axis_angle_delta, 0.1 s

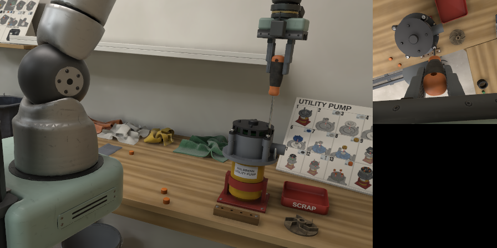R 487 -270 397, 1 -1 -100, -6 -100 0, 31. Base. Camera -325 -480 448, 84 48 -25, 51 -86 7

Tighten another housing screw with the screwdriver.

position: 0.0 0.1 0.0; rotation: 0.00 0.00 1.00 29.5; gripper: 2.2
